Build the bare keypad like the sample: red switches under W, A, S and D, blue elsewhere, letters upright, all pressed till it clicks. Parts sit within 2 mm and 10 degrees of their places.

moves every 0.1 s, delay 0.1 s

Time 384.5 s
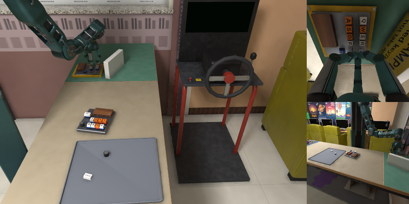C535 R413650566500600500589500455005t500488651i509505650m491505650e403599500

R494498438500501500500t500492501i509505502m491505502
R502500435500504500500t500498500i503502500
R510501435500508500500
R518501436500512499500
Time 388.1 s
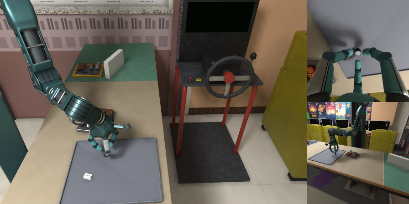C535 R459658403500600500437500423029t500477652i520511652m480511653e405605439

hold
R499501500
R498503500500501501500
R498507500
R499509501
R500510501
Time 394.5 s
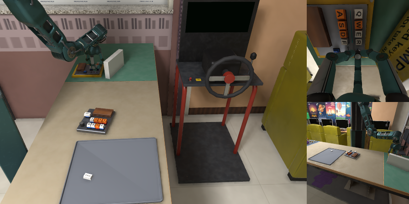C535 R417656565500600500588500453016t500483652i514508652m487508652e403600498

Ri495496497m504496498
R500500500i496496497m504496498
Ri496496498m504496498
Ri496496498m504496498
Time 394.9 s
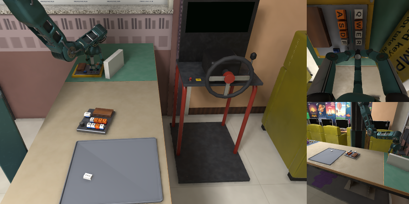C535 R417656566500600500588500453016t500483652i514508652m487508653e403600498

Ri496496498m504496498
R500501500i496496498m504496498
R500503501i496496498m504496498
R500506501i496496498m504496498
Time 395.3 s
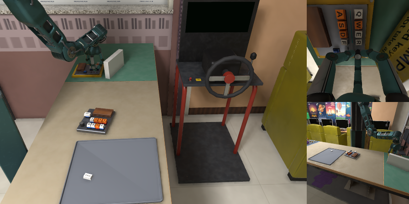C535 R417656566500600500588500453016t500483652i514508652m487508653e403600498

R500506501i496496498m504496498
R500505500i495496498m504496498
R500504500i495496498m504496498
R500503500i496496498m504496498
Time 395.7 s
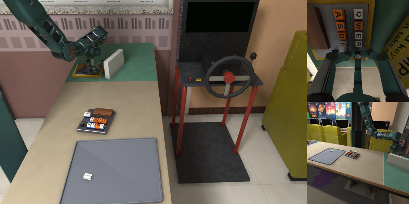C535 R417658566500600500588500453016t500483652i514508652m487508653e403600499

R500502500i496496498m504496498
Rt500504498i496496498m504496498
Ri496496498m504496498
Ri496496497m504496497
Rt500503499i497497498m503497498
Rt500501500i499499500m501499500
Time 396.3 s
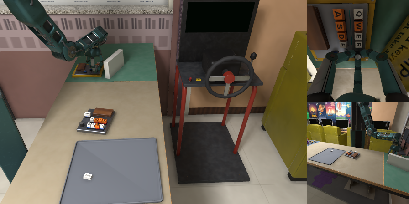C535 R417659566500600500588500453016t500483652i514508652m487508653e403600499

Rt500499500i500500501m499500500
Rt500499500i501501500m499501500
Rt500498500i502501500m498501500
hold
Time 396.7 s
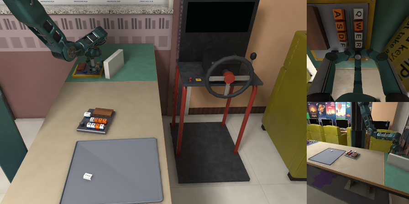C535 R417659566500600500588500453018t500482652i515509653m486508653e403600499

hold
Rm498501500
R500499500
R500493500
R500487500
R500486500i501500500
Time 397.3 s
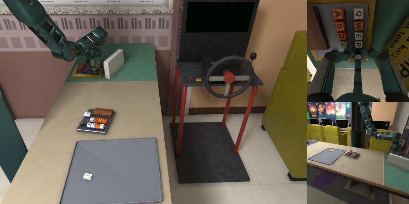C535 R417658566500600500588500453023t500481652i517510653m483510653e403600498

R500489500
R500493500
hold
hold
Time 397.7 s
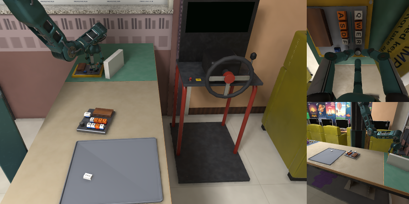C535 R417654566500600500588500453023t500481652i517510653m483510653e403600499

hold
Rt500504501i495497500m505497500
hold
R500501501t500505500i495497500m505497500
Rt500506499i495497499m506497499
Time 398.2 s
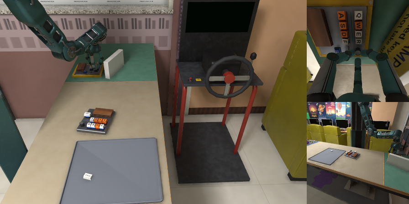C535 R417653566500600500588500453015t500484653i514508653m486508653e403600499

R500500500t500506500i495497500m505497500
Rt500505500i495497500m505497500
Rt500505500i496497500m505497500
Rt500506500i495497500m505497500
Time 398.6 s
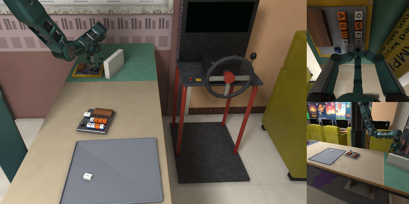C535 R417654566500600500588500453003t500490653i508505653m492505653e403600499

Rt500504498i494497497m506497497
R500501500t500508496i490494494m510494494
Rt500506497i493496496m507496496
R500501500
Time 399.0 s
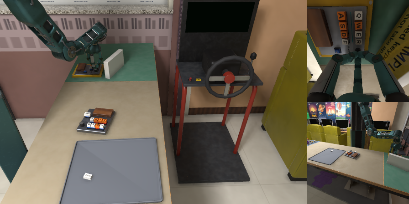C535 R417654566500600500588500453000t500492653i507504653m494504653e403600499

hold
R500501500
R500502500
R500505500
R500508500
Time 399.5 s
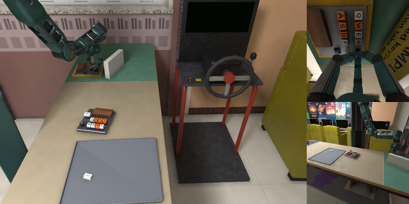C535 R417654566500600500588500453000t500493653i507504653m493504653e403600499

R500511500
R500513500t500510495i487493493m513493493
Rt500521487i474485480m526485480
R500514500t500531478i463479465m537479465
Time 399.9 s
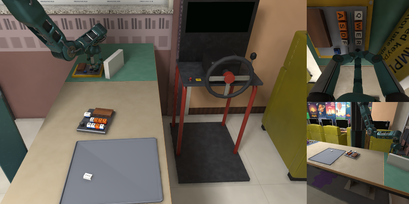C535 R417655566500600501588500453000t500493653i506504653m494504653e404599499

Rt500531477i463479464m538478464
R500508500m537479464
R500500499
R500494500
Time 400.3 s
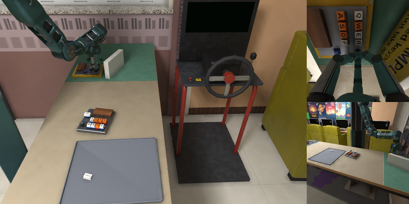C535 R417655566500600501588500453000t500494652i505503652m495503652e404599499

R500490500
R500490499
hold
hold
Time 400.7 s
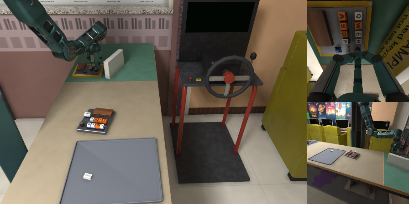C535 R417652566500600500588500453000t500494652i505503652m495503652e403600499

hold
hold
Rt500528480i466481468m534480468
R500500500t500522485i473484477m528484477
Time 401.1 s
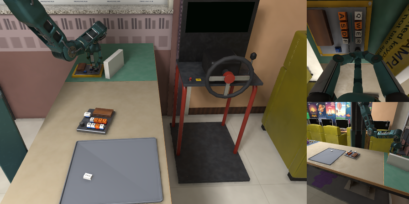C535 R417652566500600500588500453000t500494652i505503652m495503652e403600499

R500504500t500515490i480488485m521488485
R500508500t500509494i488493491m513493491
R500510500t500502498i496498497m504498497
R500510500t500502498i497498498m503498498
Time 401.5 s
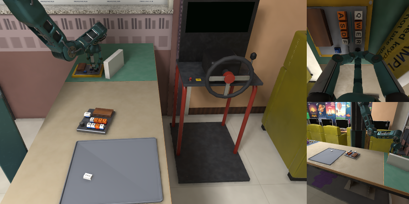C535 R417654566500600500588500453000t500493652i506503652m494503653e403599499

R500511500t500502498
R500514499t500508496i490494494m511494494
R500515500t500520488i476486481m524486481
R500515500t500529479i465480467m535480467
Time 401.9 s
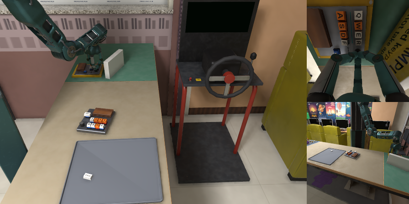C535 R417655566500600501588500453000t500492651i506504652m494504652e404599499

R500515500t500530479i465480466m536479466
R500513499i465480467
R500504499
R500495499t500498502i501501502m499501502
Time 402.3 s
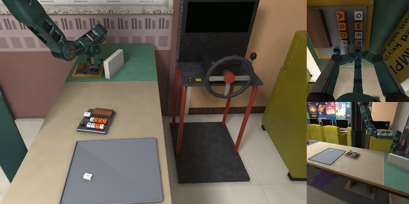C535 R417655566500600501588501453000t500494651i505503651m495503651e404599499

R500491499t500501502i499499502m501499502
R500489500t500510495i486492491m514492491
R500492499t500524484i471483475m529483475
Rt500532476i462478462m538478462
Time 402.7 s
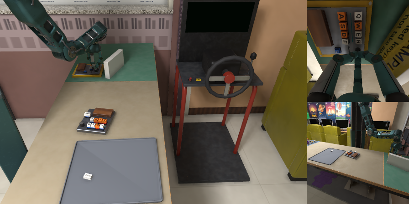C535 R417652566500600500588500453000t500493653i506504653m494503653e403600499

Ri463479464
Rt500530478m536479464
hold
Rt500524482i469482472m531482472
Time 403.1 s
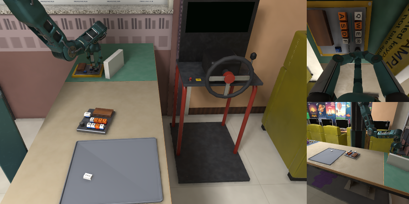C535 R417652566500600500588500453000t500494652i505503652m495503652e404599499

R498494495t500520485i473485476m527484476
R496483487501499500500t500506493i489494489m511494489
R494477474502499499500t500488499i509505498m491505498
R494478457503500498500t500482501i516509501m484509501
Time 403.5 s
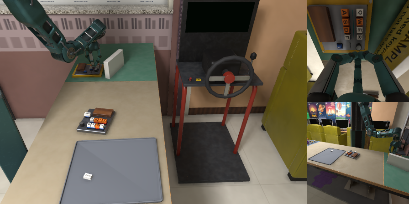C535 R416647563500600501589500454000t500493650i506503651m494503651e403600497

R498484443504502497500
R507491435506505496500t500491502
R518496434507508494500t500498501i504502501m496502501
R526499435506512494500
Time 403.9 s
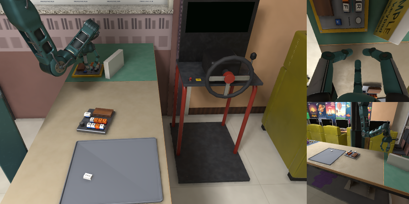C535 R417642540505599509587500450031t500476652i520512652m480512653e396608479

R531500438504516494500t500501500i499500500
R533501439502519495500m501500500
R535501440500521495500t500501500
R536501440499523496500
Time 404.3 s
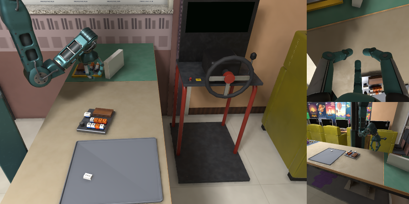C535 R429641515515598513573498432031t500476652i520512652m479512653e385610462

R536500440499525496500t500501500m501499500
R534500440499527496500i499500500
R533500439498528497500
R531501438498528498500
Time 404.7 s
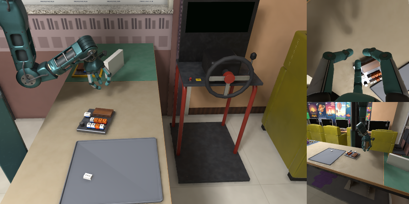C535 R443641491523597506545495411029t500477652i520511652m480511653e378610460

R530501437498527498500
R529501436498527498500
R527500435499526499500
R525500434499525500500
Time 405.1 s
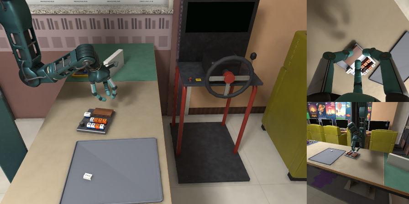C535 R454641465525597496509493401028t500477652i519511652m481511653e381610462

R523500433499523501500
R521501432499522501500
R517501431499520501500
R513500430500519501500
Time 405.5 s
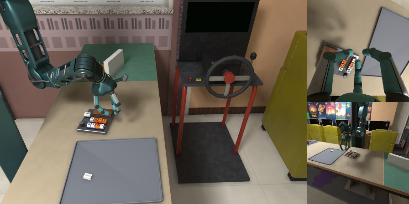C535 R462641438521597489478494403028t500477652i519511652m481511653e392610458

R508500430501518502500
R501500430502518503500
R494501430502518504500
R487502431503518504500
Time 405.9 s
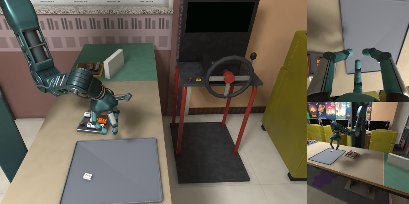C535 R464641409515598487454495411028t500477652i519511652m481511653e402607446

R478507437505517505500
R467514446508516507500
R465519458509514507500
R472521471507511505500
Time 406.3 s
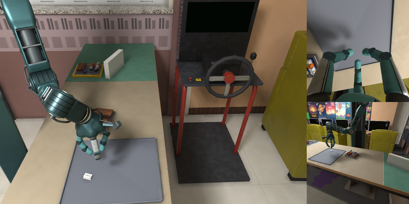C535 R453646386504600495435499424028t500477652i519511652m481511653e405602431

R483522482503507503500
R490523490501504502500
R496519495
R499512498
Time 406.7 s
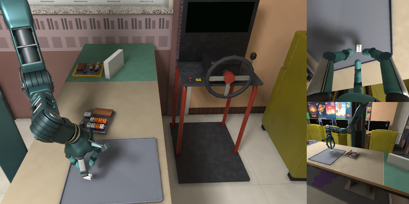C535 R446655379500600500428500430028t500477652i519511652m481511653e404600425

R500507499
R500504500
hold
R500501501
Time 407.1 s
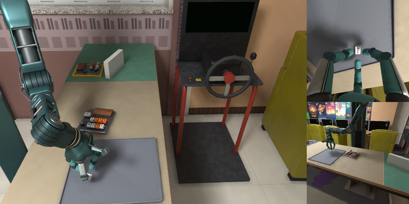C535 R446658378500600500428500430028t500477652i519511652m481511653e404600425

hold
hold
hold
R500506500500502500500
R500512500500503500500
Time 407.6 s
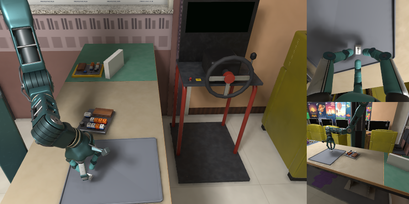C535 R446658378500600500428500430028t500477652i519511652m481511653e403600425

R500514500
R500510500
R500506500
R500503500
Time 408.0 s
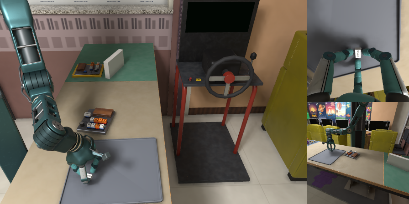C535 R446662379500600500427500432028t500477652i519511652m481511653e403600425

R500501500
hold
R500500500
hold
Rt500503500i498499500m503498500
Rt500505500i496498500m505497500
Rt500505500i496498500
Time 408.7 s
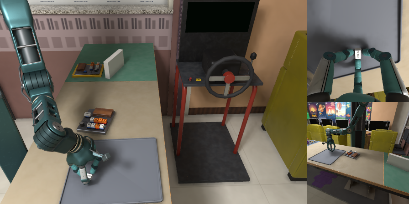C535 R446663378500600500427500432026t500479652i519511652m482510653e403600425

Rt500505500i496498500m505497500
Rt500505500i496498500m505497500
Rt500505500i496497500m505497500
Rt500502499i498499499m503498498
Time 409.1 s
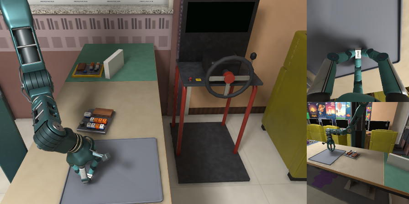C535 R446663379500600500427500432016t500484653i515509653m486508653e403600425

Rt500504497i494496496m507496495
Rm506497496
hold
Ri495497498m504498498
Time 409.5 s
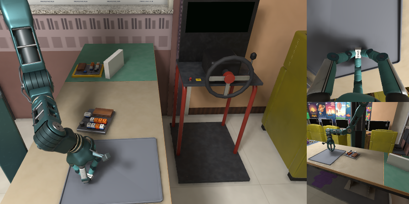C535 R446663378500600500427500432014t500485652i514508652m488507652e403600425

hold
hold
R500498500
R500495500
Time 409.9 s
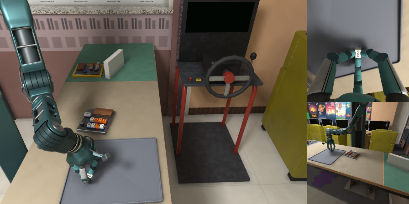C535 R446663379500600500427500432014t500485652i514508652m488507652e403600425

R500491500
R500488502
R501482508500499500500
R504476518500497500500
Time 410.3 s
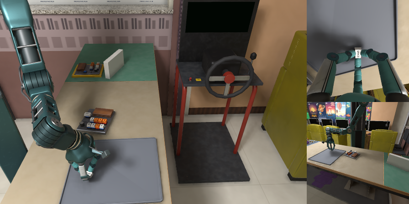C535 R446659379500600500427500432014t500485652i514508652m488507652e403600426

R508476534498493499500
R510479549497490498500
R511487561496487497500
R511493567495485496500
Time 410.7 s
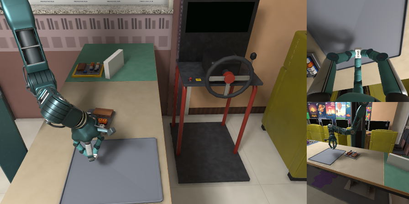C535 R450650394502600496434499425014t500485652i514508652m488507652e402604435

R508498569496484497500
R503500569498483497500i495496497
R498500569500482498500
R494500569501481499500
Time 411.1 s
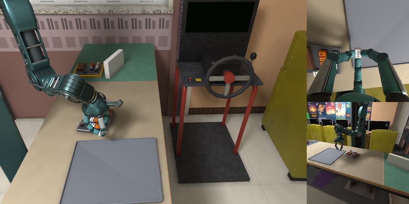C535 R453649422508599492453496412014t500485652i514508652m488507652e395609452

R491500569501480500500
R488501568501479500500i495496497
R485501568502477501500i495496497
R482501567502475502500i496496497
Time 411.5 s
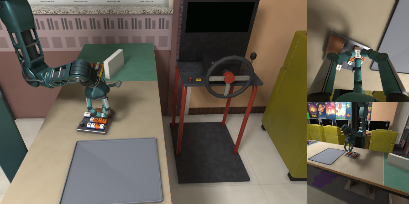C535 R449649450510599494480496402014t500485652i514508652m488507652e384610462

R480501566502473502500i496496498
R478501565502472502500i496496498
R476501565502472502500i495496498m503498499
R473501564502472502500i495495498
